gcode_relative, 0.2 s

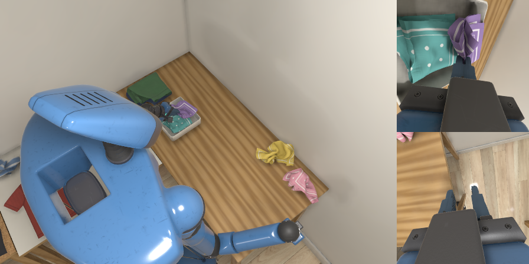R 460 -412 959, 38 2 -93, -2 -100 -3, 34. L 444 436 890, 72 0 -69, 69 0 72, 3. Base. Camera -26 -515 2378, 28 44 -85, 80 -60 -5

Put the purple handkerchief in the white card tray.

T2 G91 G1 X-13.9 Y-0.6 Z-4.1 A0.1 B0.6 C0.0 S0.0
